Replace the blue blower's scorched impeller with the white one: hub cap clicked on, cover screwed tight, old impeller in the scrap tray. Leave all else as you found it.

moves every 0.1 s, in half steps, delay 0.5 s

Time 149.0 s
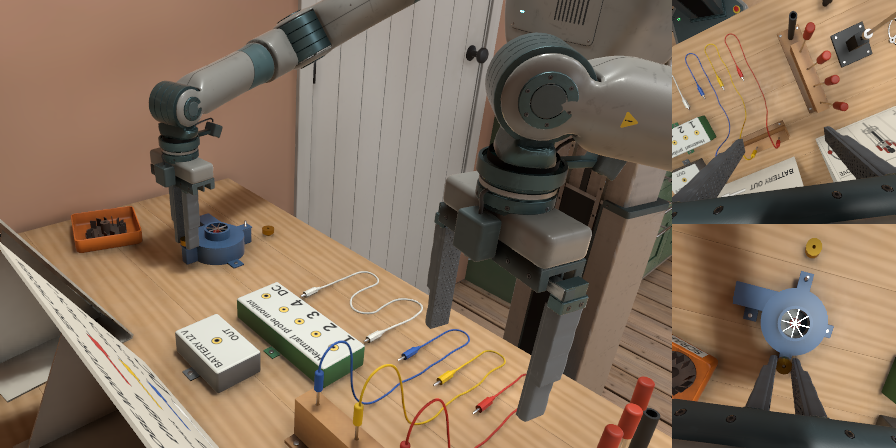C527 R434640494500600500567500426023e483555562 L539594364500600500546500411128e623537363

R502498502500656500500
R502498502500658500500
R502498502500658500500
R502498502500632502500
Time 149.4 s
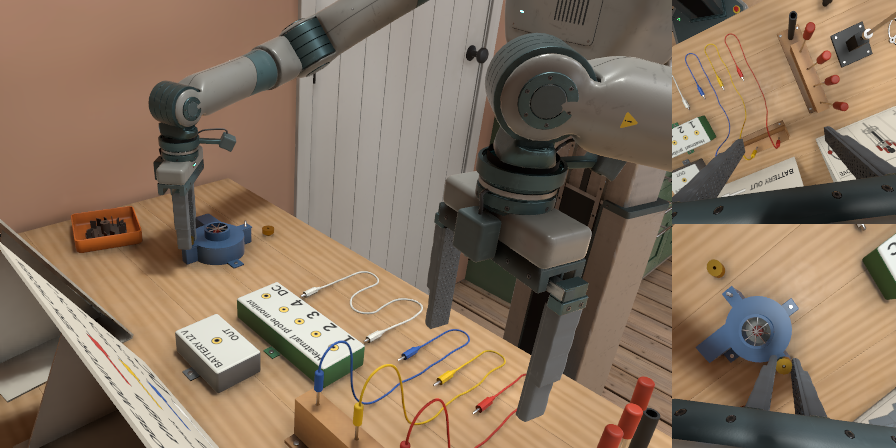C527 R434640494500600500474500403023e486560561 L539594364500600500546500411128e623537363

R500500502500586502500
R501500504500544500500
hold
hold
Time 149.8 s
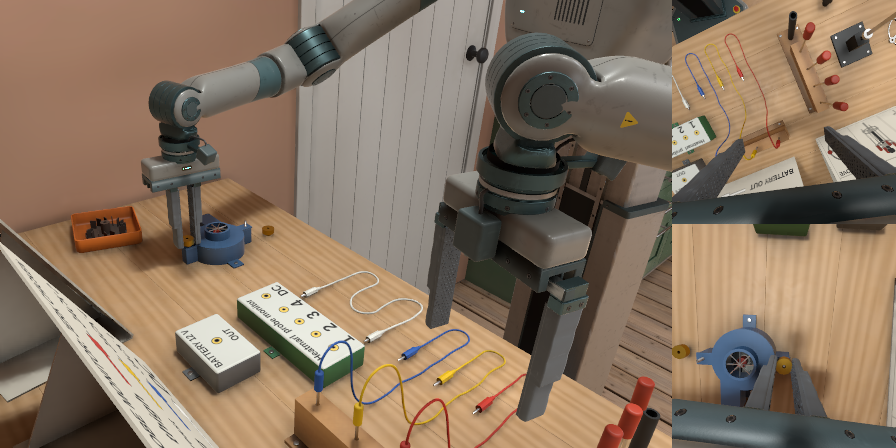C527 R434640494500600500409500458023e489564559 L539594364500600500546500411128e623537363

hold
R502500504500502500516
hold
hold
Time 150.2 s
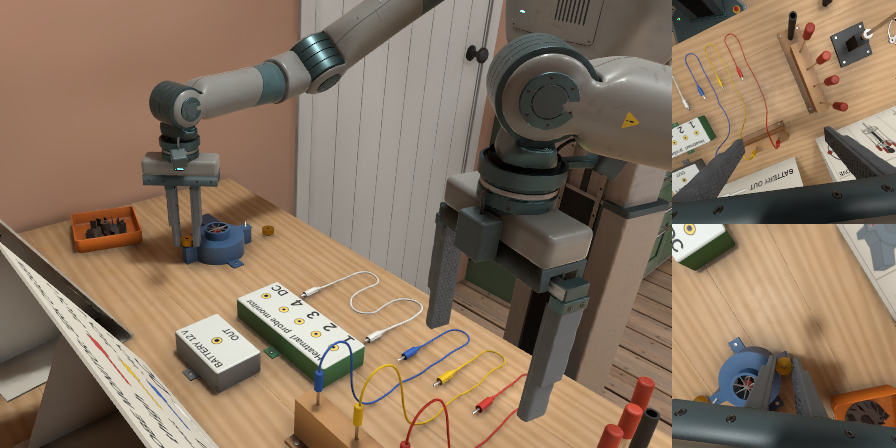C527 R434640494500600500400500492025e491566558 L539594364500600500546500411128e623537363

R500496502
R500492502500494500500
R500474502500458500500e482478504
R505454505500418500500
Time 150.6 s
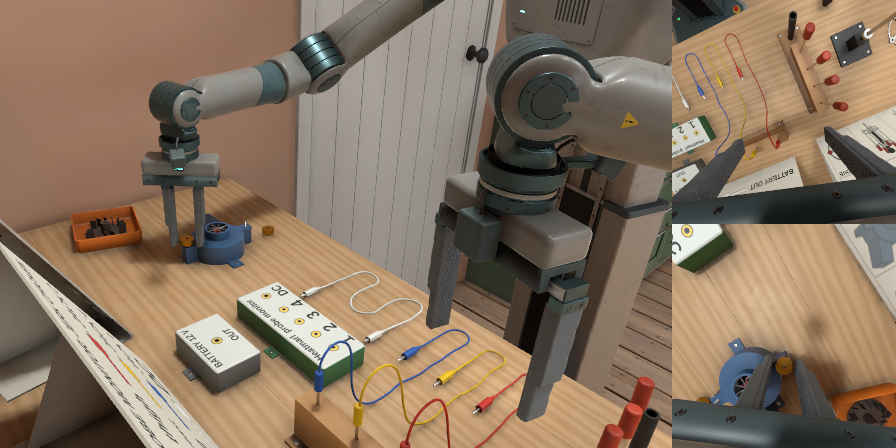C527 R434640494500600500400500494041e491566558 L539594364500600500546500411128e623537363

R526448527498386500500
R553456552500372500500
R576472573500366500500e495496616
R585486582500366498500e500492621
R590496585500366498500e501486619
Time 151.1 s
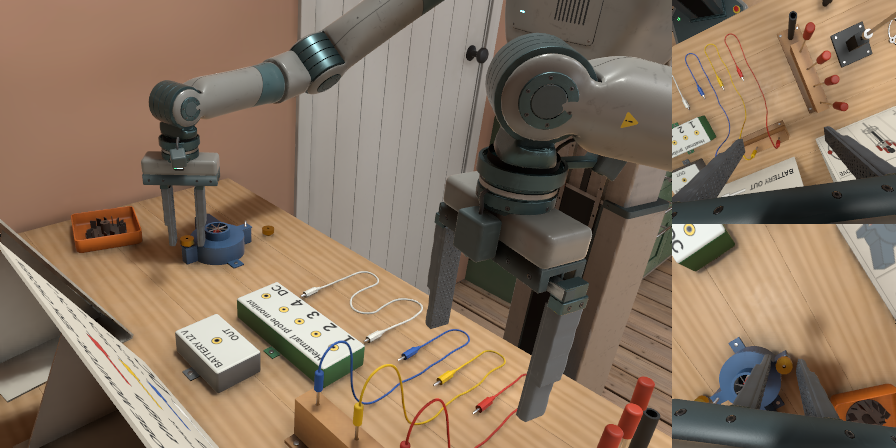C527 R434639494500600500401500483041e489564559 L539594364500600500546500411128e623537363

R591504583501366496500
R591510583502366498500
R589516583502366498500
R587526582500366498500
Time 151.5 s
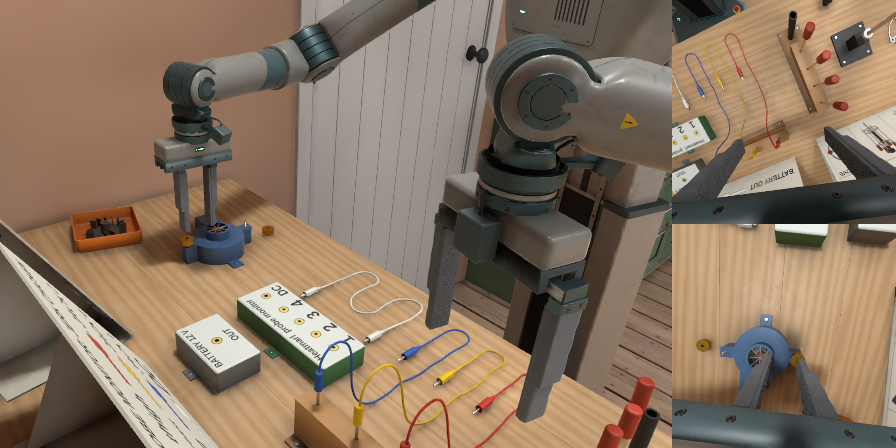C527 R440632500499600500429499429041e488563571 L538594364500600500546500411128e623537363

R580534576500366498500
R560548555502366498500
R534556530502374498500
R513550510502408498500
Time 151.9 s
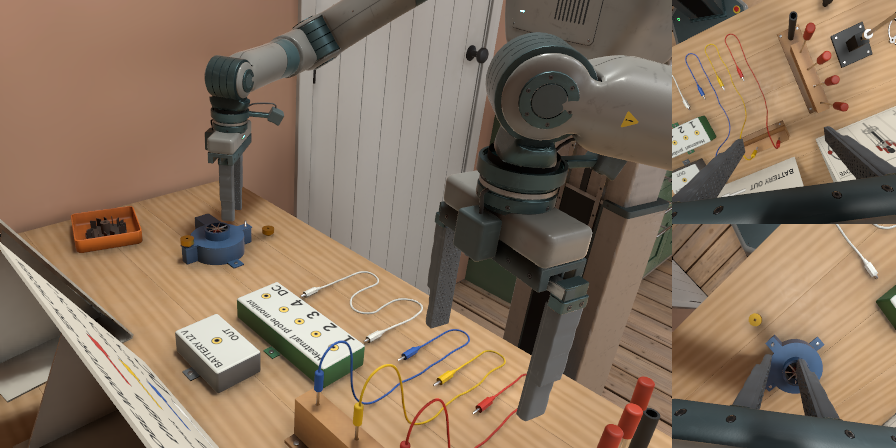C527 R456632514499600500507500400041e489560596 L539594364500600500546500411128e623537363

R502538504e495498491
R502520502
hold
R502500502
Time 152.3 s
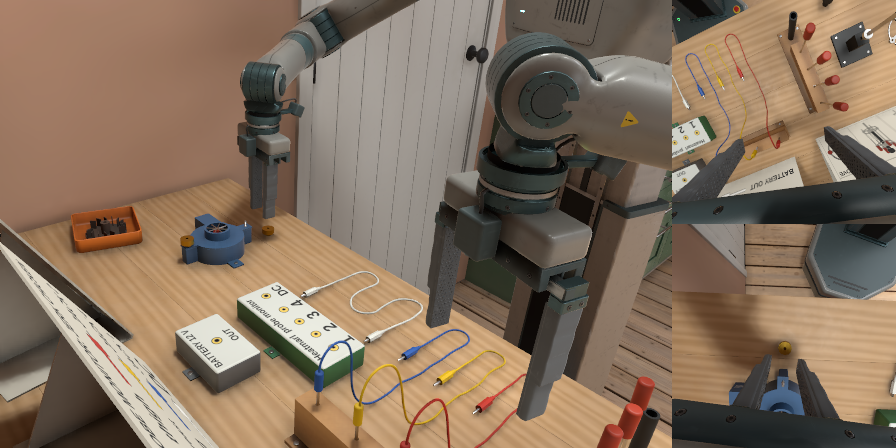C527 R467637525499600500567501426041e491557606 L539594364500600500546500411128e623537363

hold
hold
hold
hold
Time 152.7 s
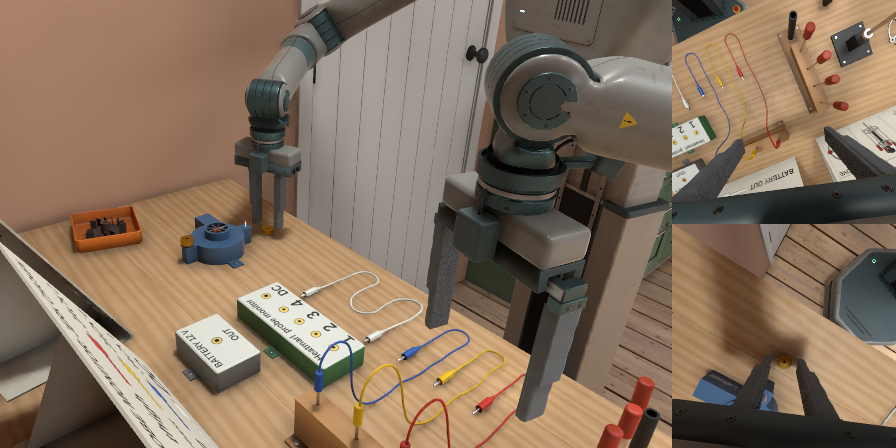C527 R469645526500600500591500458041e491557606 L538594364500600500546500411128e623537363

hold
R502500500
hold
hold
R502510502
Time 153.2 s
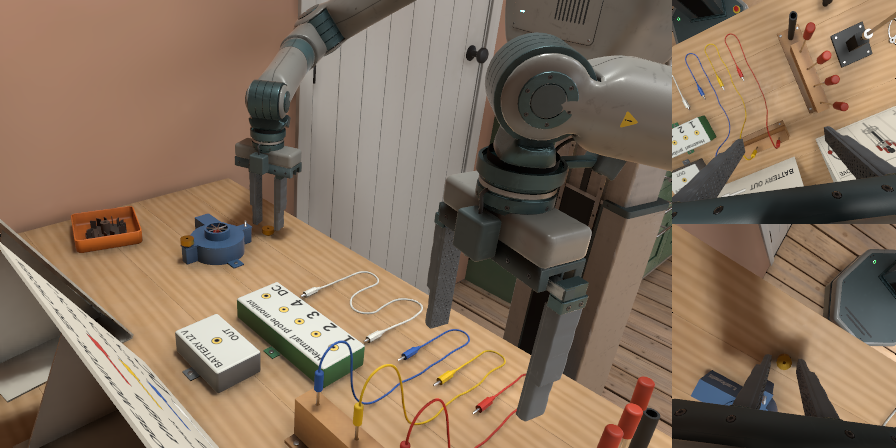C527 R469645526500600500591500458041e491557606 L539594364500600500546500411128e623537363

R502518502
R502524502
R500520502
R500514502
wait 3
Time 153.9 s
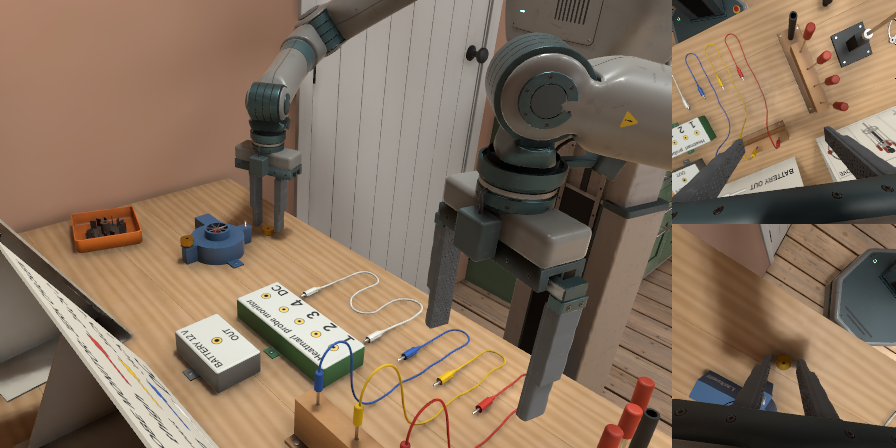C527 R469647526500600500591500458041e491558605 L539594364500600500546500411128e623537363

R500498502498498500460
hold
hold
R502498502500500500500
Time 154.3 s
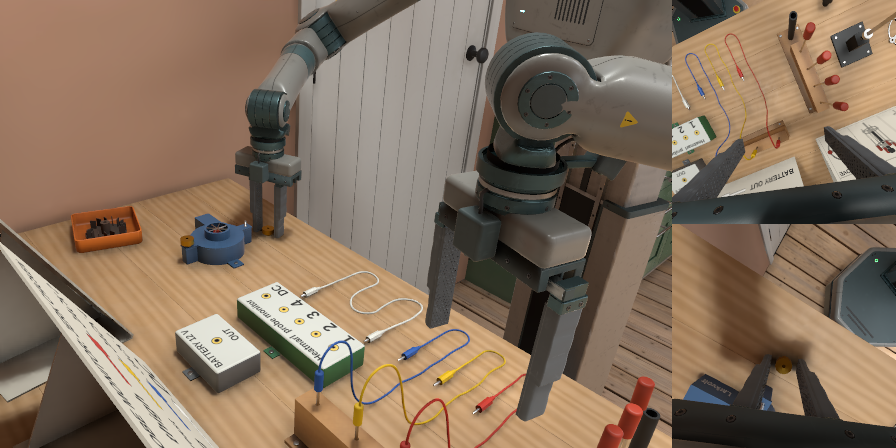C527 R469649526500600500591500458041e492559604 L538594364500600500546500411128e623537363

hold
hold
R500472502500454500500
R500446502500408500500
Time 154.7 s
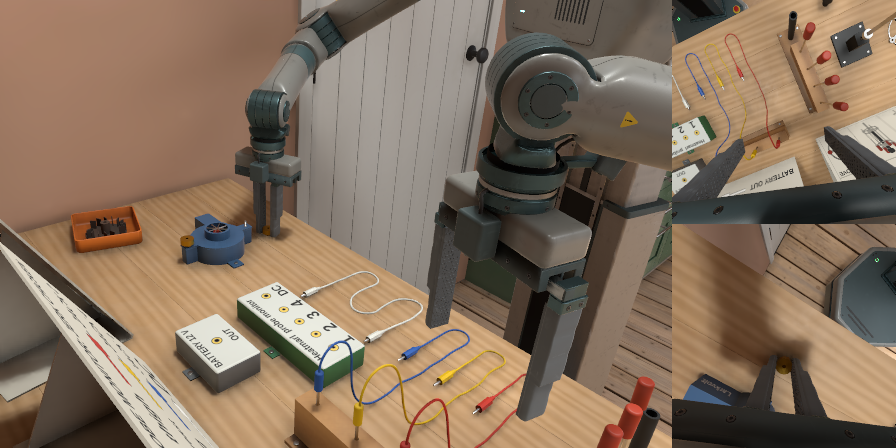C527 R469650526500600500591500459023e492559605 L539594364500600500546500411128e623537363

R500424502500370500500
R500420498500358500500
R491430489500354500500
R477444481500354500500
R468462470502354500500
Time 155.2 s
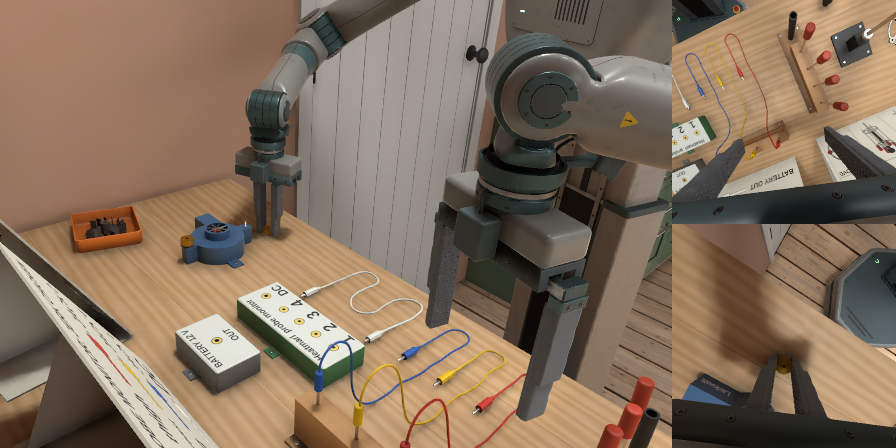C527 R469648526500600500595500470023e490556605 L539594364500600500546500411128e623537363

R461476465500356500500e463460450
R459492461500358500500
R459504465500364500500
R470514474500396500500
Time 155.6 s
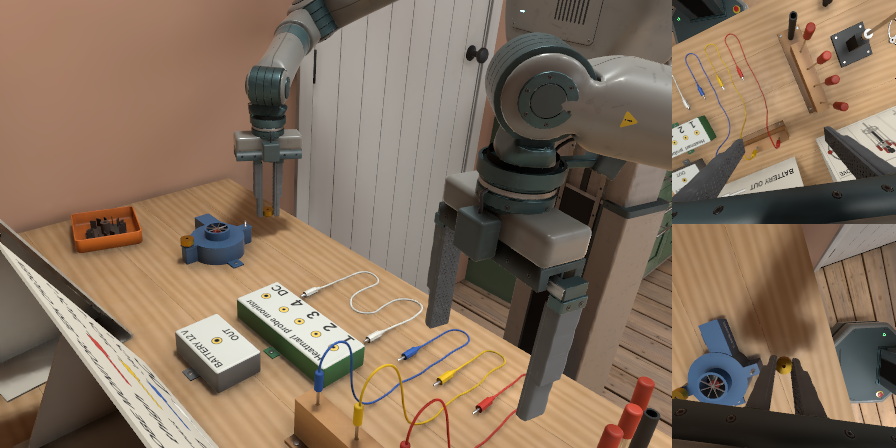C527 R468636525500600500588500547023e485547605 L539594364500600500546500411128e623537363

R484520486498438500500
R495518495
hold
hold
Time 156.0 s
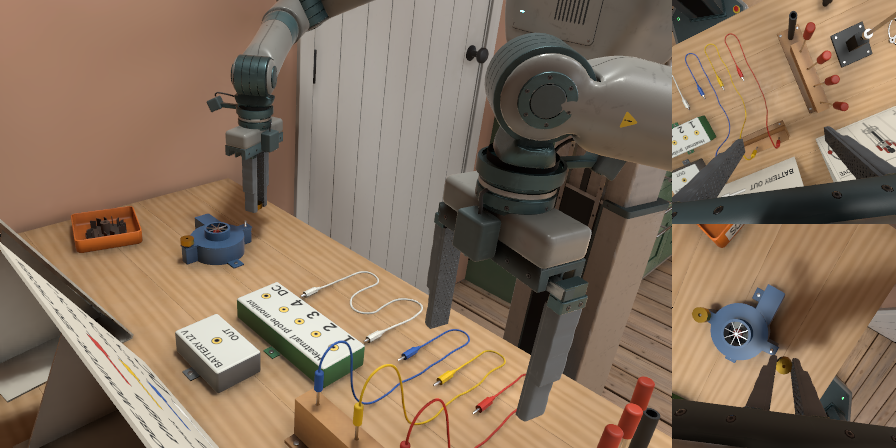C527 R461633519500600500527500596023e479541598 L538594364500600500546500411128e623537363

hold
hold
R500500502
R500502502
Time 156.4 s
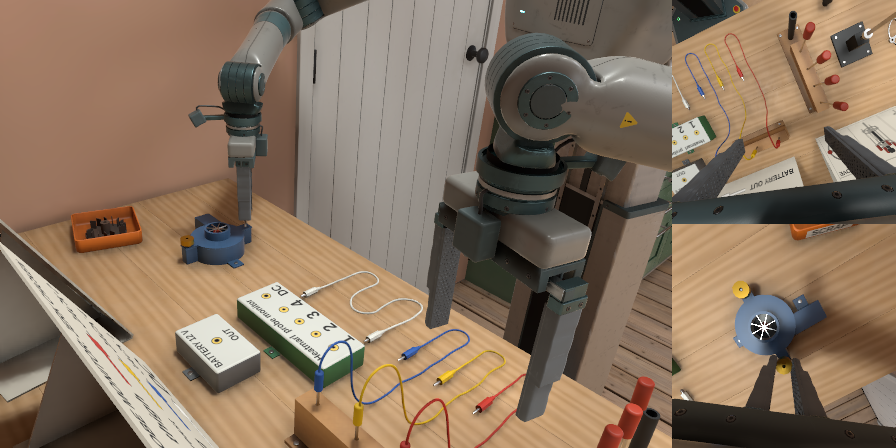C527 R458636516501600500491500600023e479541595 L538594364500600500546500411128e623537363

R500508502
R502514502
R502518504
R502518502
hold
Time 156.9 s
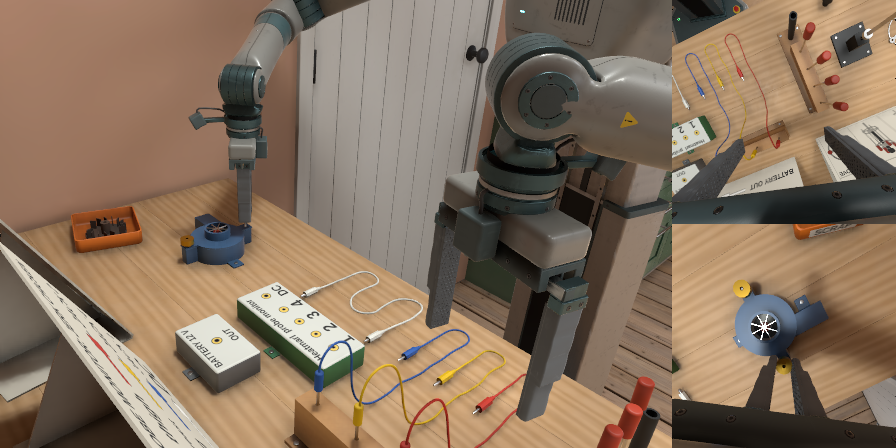C527 R458636516500600500490500600023e479541595 L539594364500600500546500411128e623537363

hold
hold
R500502502500548500500
R500502502500594500500
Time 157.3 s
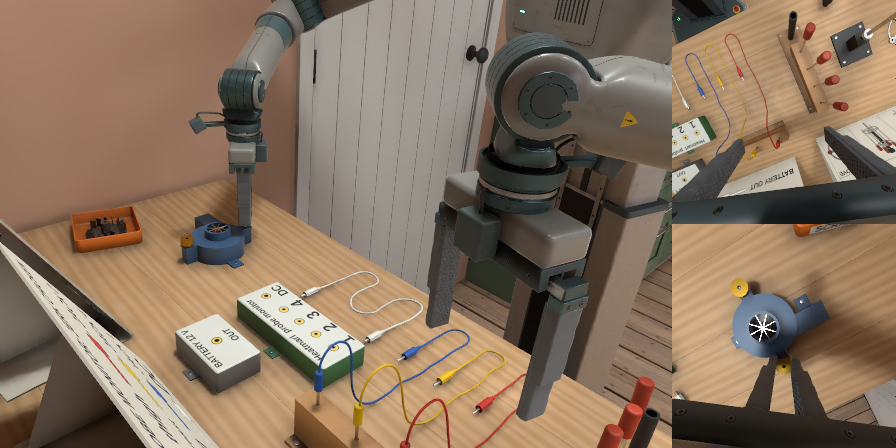C527 R458639516500600500491500600023e479543594 L539594364500600500546500411128e623537363

R500502502500632500500
R500502502500646500500
R500502502500652500500e514528496
R500502502500654500500
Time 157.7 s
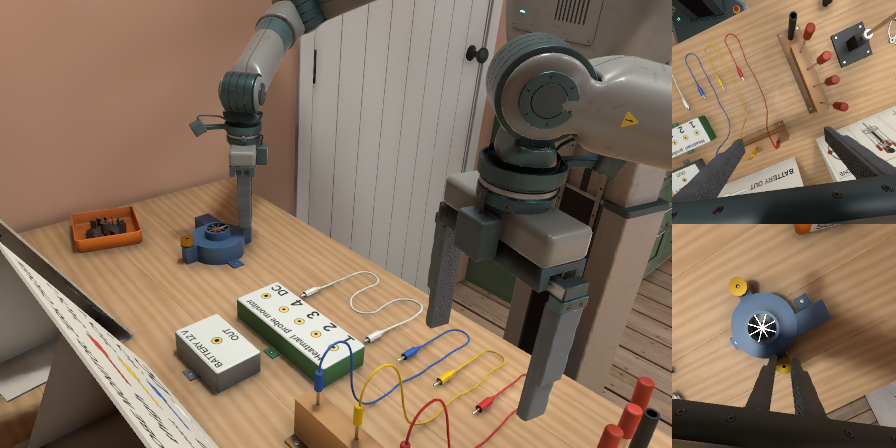C527 R458640516500600500495500600023e479543594 L539594364500600500546500411128e623537363

R500502502500652500500
R500502502500652500500
R500502502500652500500
R502502502500654500500
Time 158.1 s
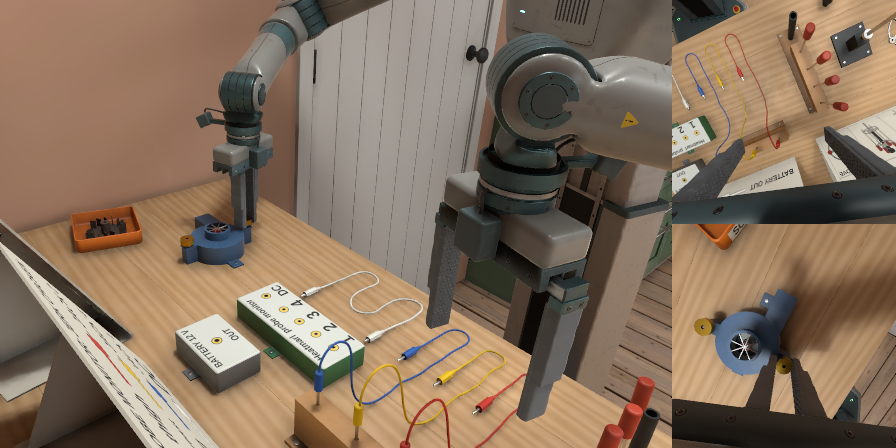C527 R458640516500600500558500582023e481547595 L539594364500600500546500411128e623537363

R502502502500654500500e519534493
R502502502500654500500
R502502502500652500500
R502502502500652500500
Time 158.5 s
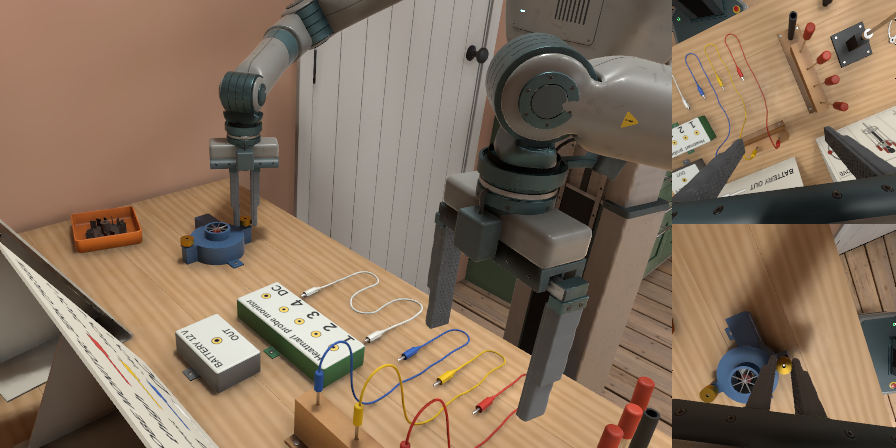C527 R458640516500600500600500500023e485553595 L539594364500600500546500411128e623537363

R502502502500652500500
R502502502500654500500e525540489
R502502502500654500500
R502502502498654500500
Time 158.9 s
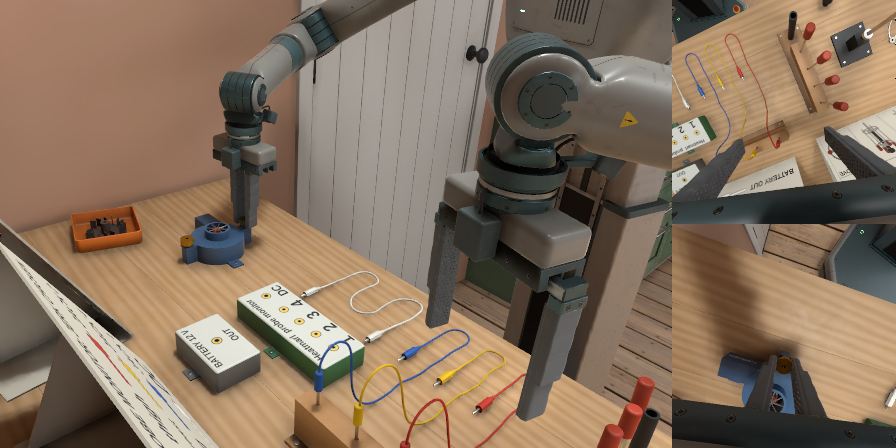C527 R458640516500600500573500431023e487557595 L538594364500600500546500411128e623537363

R502502500498652500500
R502502500498652500500
R502502500498652500500e535544477
R502502500498646500500
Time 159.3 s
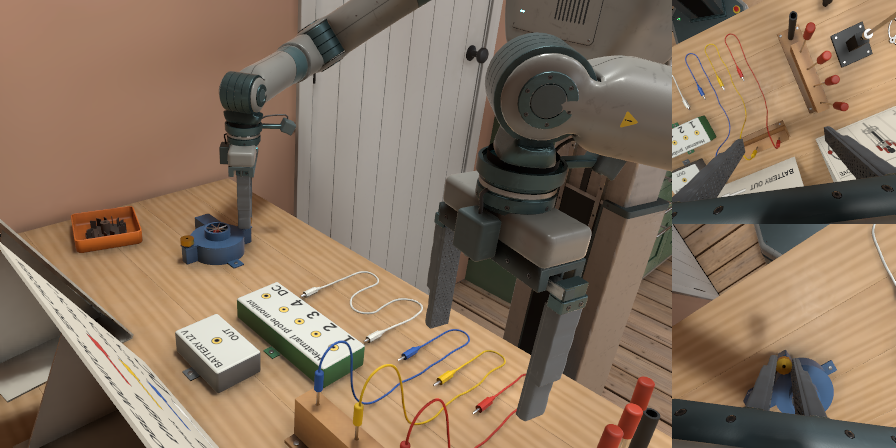C527 R458640516500600500496500400023e491563594 L539594364500600500546500411128e623537363

R502502500498606500500
R502502500498560500513
hold
hold
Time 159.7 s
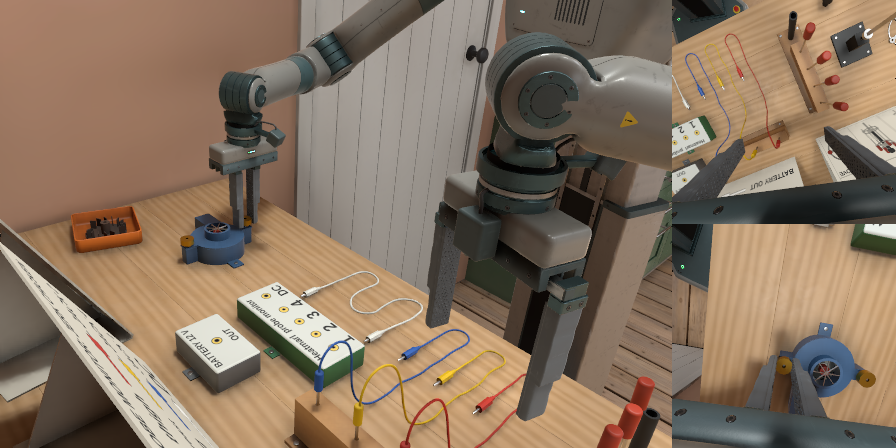C527 R458640516500600500422500438023e497570592 L539594364500600500546500411128e623537363

R501498504500502500500
hold
hold
hold
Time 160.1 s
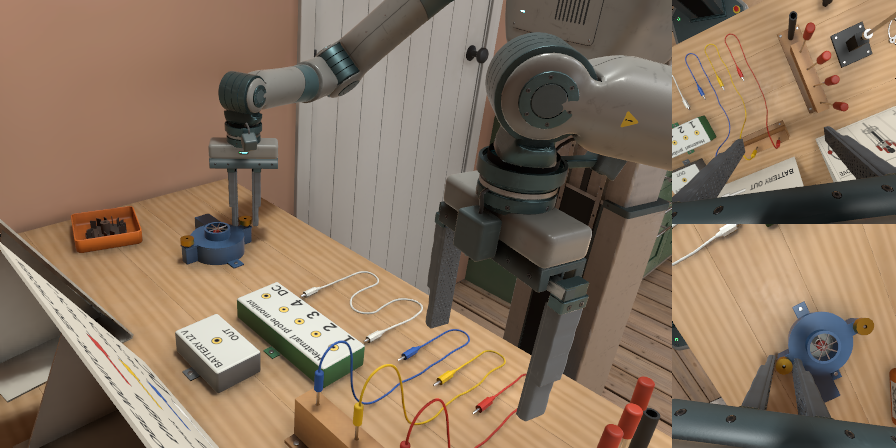C527 R458640516500600500401500489036e502576590 L539594364500600500546500411128e623537363

R500498502500452500500
R500498500500404500500
R500498502500366500500e462456515
R502498500498354500500
R502498504500350500500
R502498502500350500500
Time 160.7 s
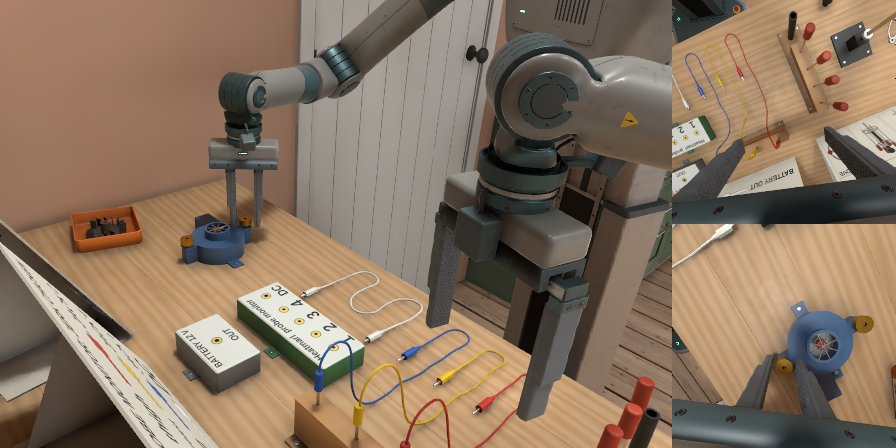C527 R458640516500600500401500485036e501576590 L539594364500600500546500411128e623537363

R500496502500348500500
R502498502500348498500
R501498504500348498500e468456504
R500498502500350498500
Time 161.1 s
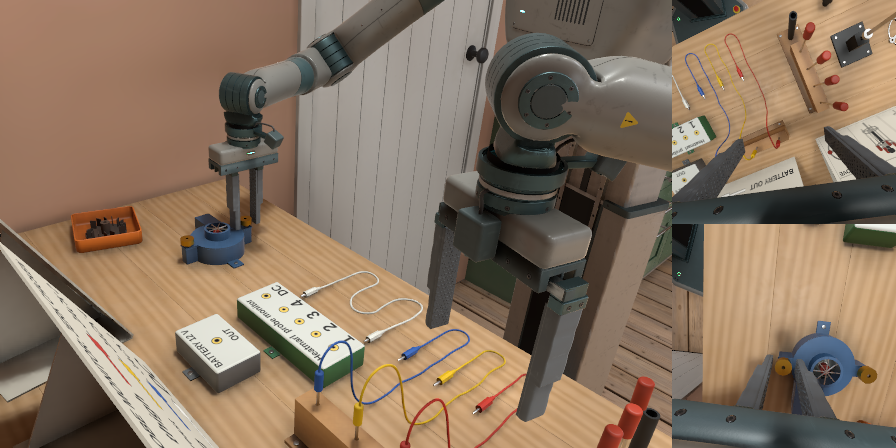C527 R458640516500600500432500427036e497571592 L539594364500600500546500411128e623537363

R500496502500350500500
R502498502500350500500
R502498504500348500500
R502498502500348500500
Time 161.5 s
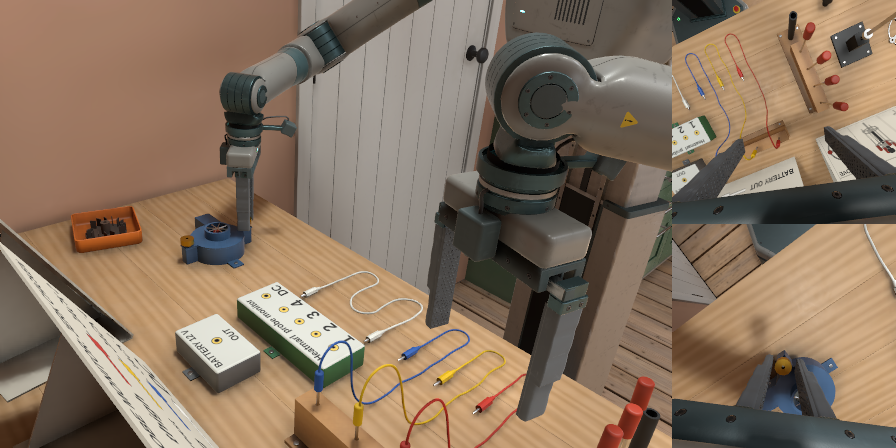C527 R458640516500600500521500402036e491562595 L539594364500600500546500411128e623537363

R500498502500348500500e475462493
R500498502500348500500
R500496502500348500500
R502496502500348500500
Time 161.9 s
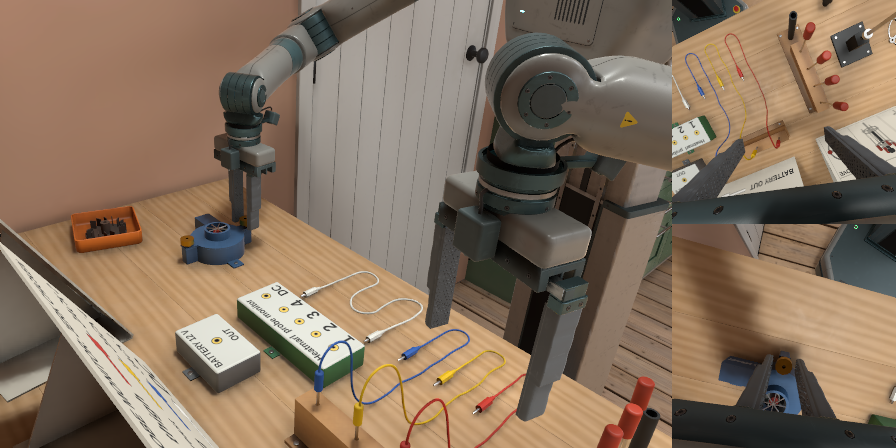C527 R458640516500600500582500443036e488557595 L538594364500600500546500411128e623537363

R502496502500348498500
R502498502500348500500
R500498502500348500500
R500498502500348500500
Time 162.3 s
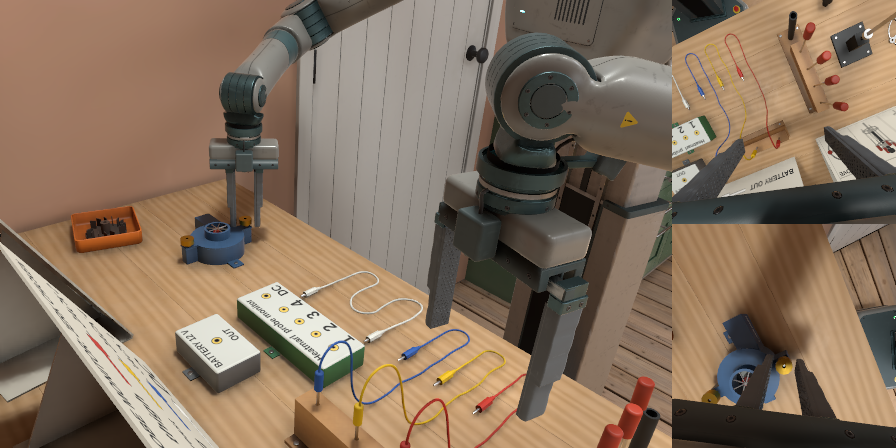C527 R458640516500600500594500535036e483550595 L539594364500600500546500411128e623537363

R500496502500350500500e482468488
R502498502500350500500
R500498502500348500500
R502498502500356498500
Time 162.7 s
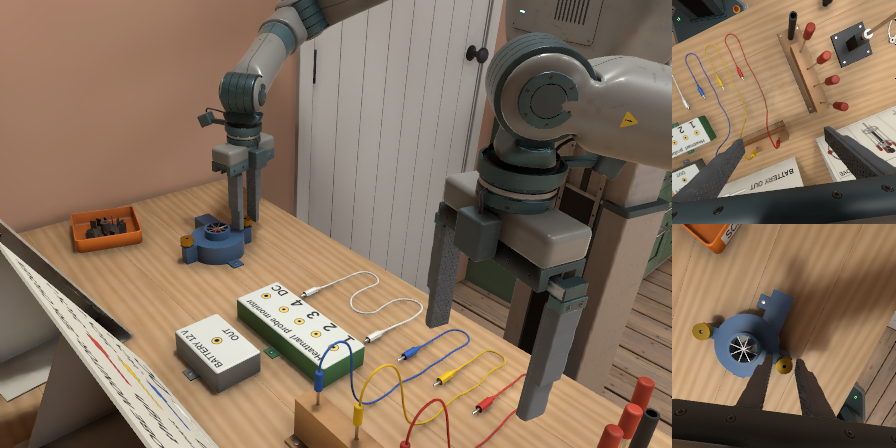C527 R458640516500600500534500594036e481546594 L539594364500600500546500411128e623537363

R502498502500396498500
R500498500500442500464
R502498502
hold
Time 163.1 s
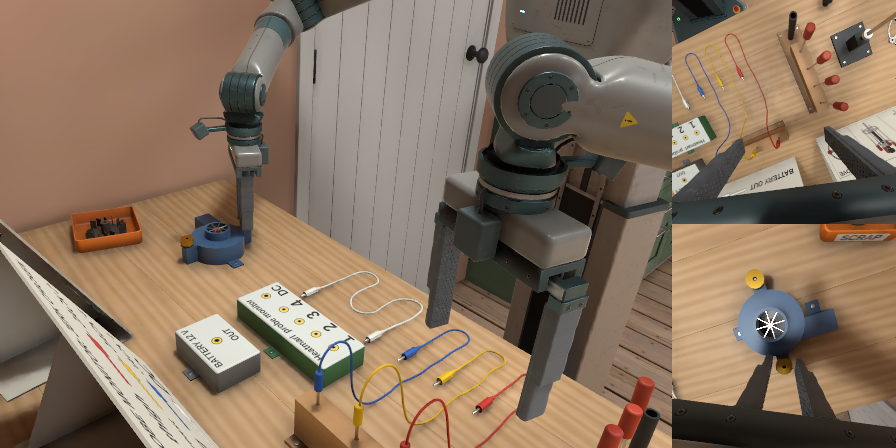C527 R458640516499600500452499587036e478541593 L539594364500600500546500411128e623537363

hold
hold
hold
R502498502498548500500
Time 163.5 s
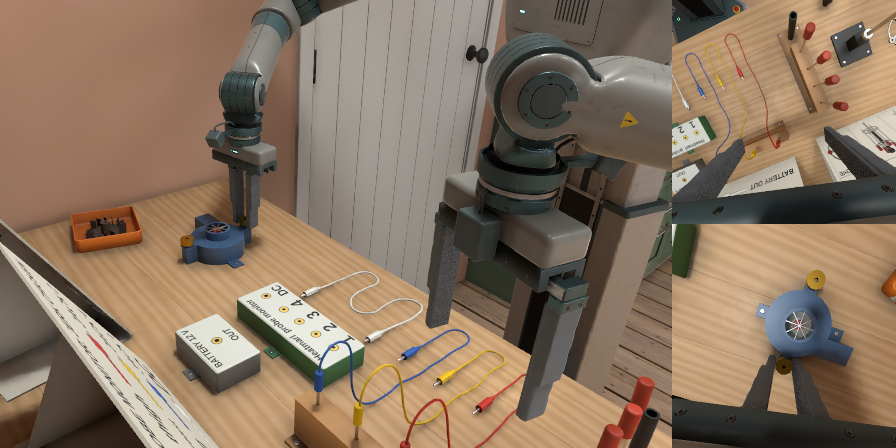C527 R458640516500600501418500558024e477539593 L539594364500600500546500411128e623537363

R502498502498596500500
R502498502500634500500
R502498502500646500500e510524501
R502498502500650500500
R502498500500652500500
R502498500500652500500
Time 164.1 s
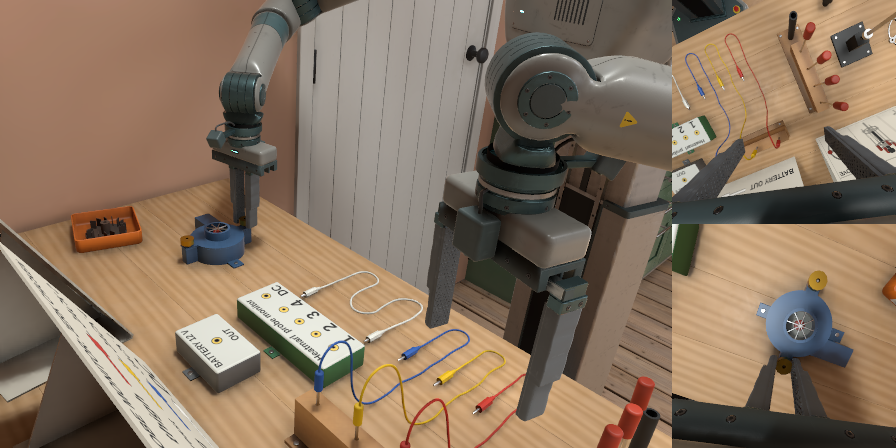C527 R458640516500600500425500566023e478540593 L538594364500600500546500411128e623537363

R502498500500652500500
R502498500500652500500
R502498502500652500500e514528498
R502498502500652500500
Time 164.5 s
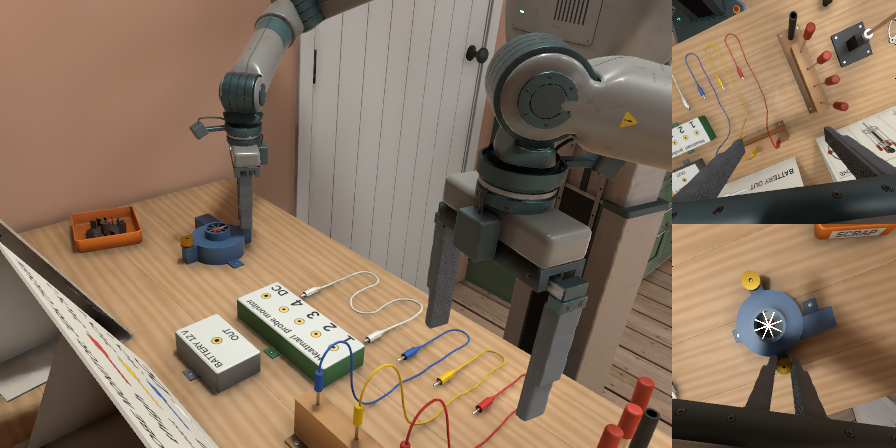C527 R458640516500600500486500599023e479543594 L539594364500600500546500411128e623537363

R502498502500652500500
R502498500500652500500
R502498500500652500500
R502498500500652500500
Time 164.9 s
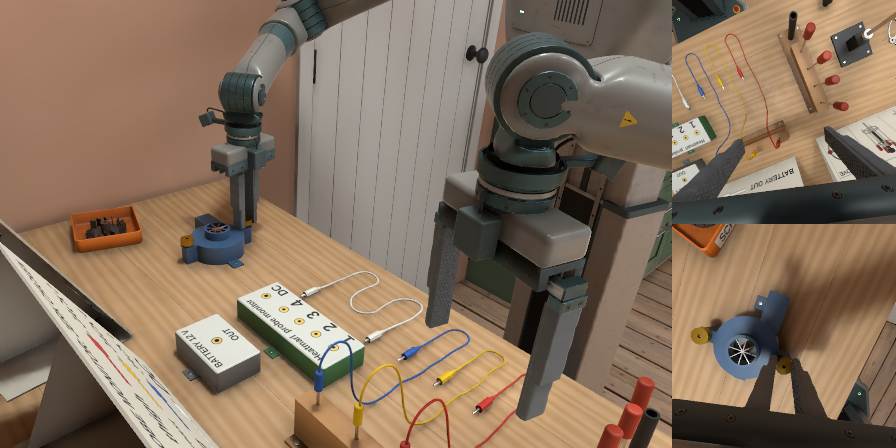C527 R458640516500600500574500568023e482549595 L538594364500600500546500411128e623537363

R502498500500652500500e519532493
R502498500500652500500
R502498500500652500500
R502498500500652500500
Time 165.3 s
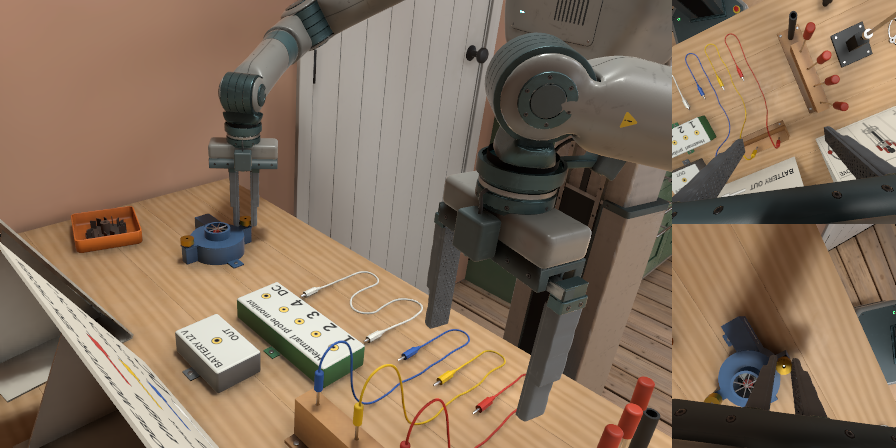C527 R458640516500600500599500488023e485554595 L538594364500600500546500411128e623537363

R502498500500652500500
R502500500500650500500e527538488
R502500500500650500500
R502500500500652502500
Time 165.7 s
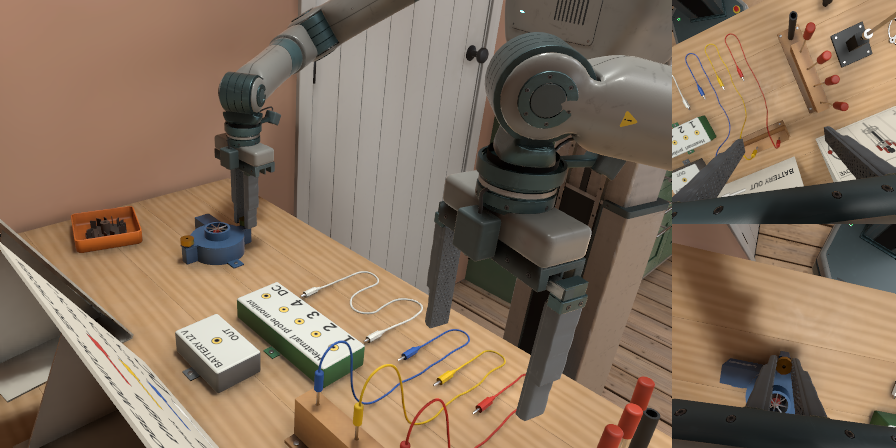C527 R458640516500600500556500417023e489560595 L538594364500600500546500411128e623537363

R502500502500652502500
R502500502500652500500e534544480
R502500502500644500500
R502500502500604500500
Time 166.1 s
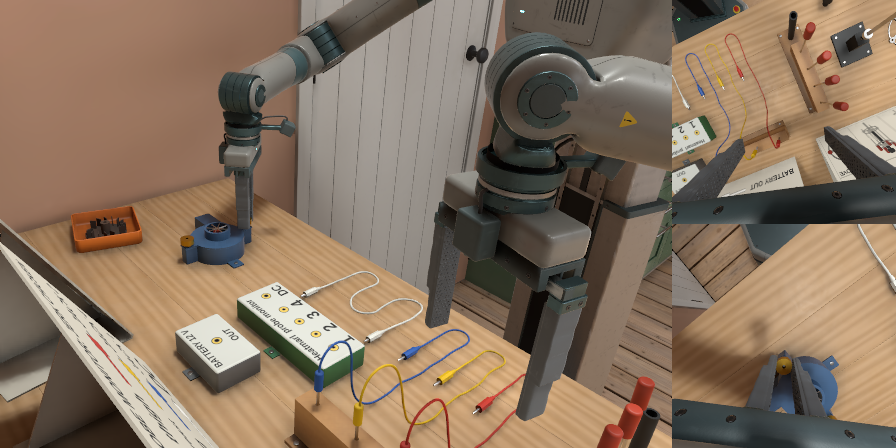C527 R458640516500600500485500401023e492565594 L538594364500600500546500411128e623537363

R502500502500558500513
hold
hold
R500498502
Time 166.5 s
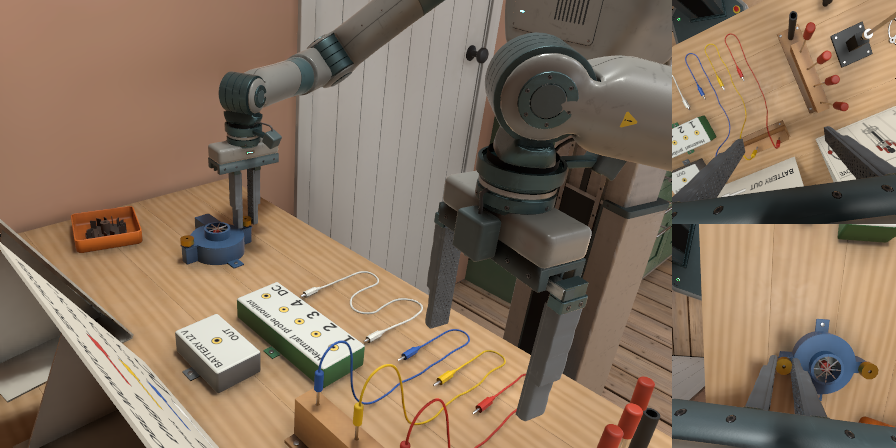C527 R458640516500600500410500456023e499573591 L539594364500600500546500411128e623537363

hold
hold
R500498502500452500500
R500498502498406500500
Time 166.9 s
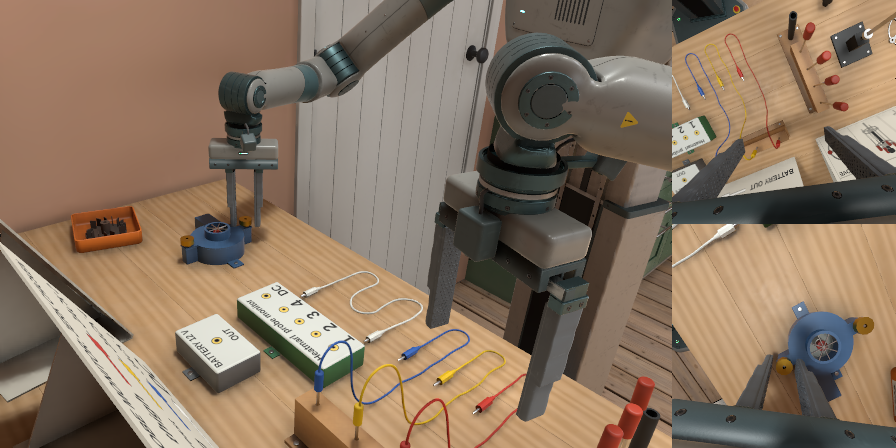C527 R458640516500600500401500490036e501576590 L539594364500600500546500411128e623537363

R500498502498368500500e464456517
R500498502498354500500
R500498502500350500500
R502498502500348500500
R502498502500348500500
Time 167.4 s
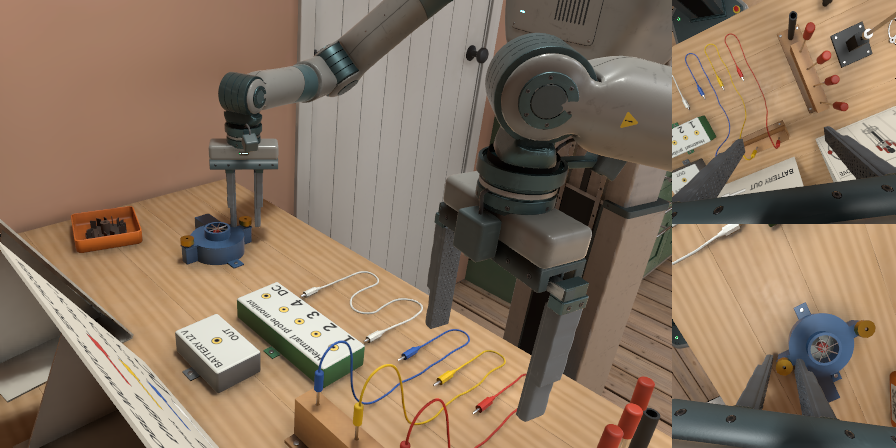C527 R458640516500600500405500470036e500574591 L539594364500600500546500411128e623537363

R502498502500348498500
R502498504500348498500e468456502
R501498504500348500500
R500498502500348500500
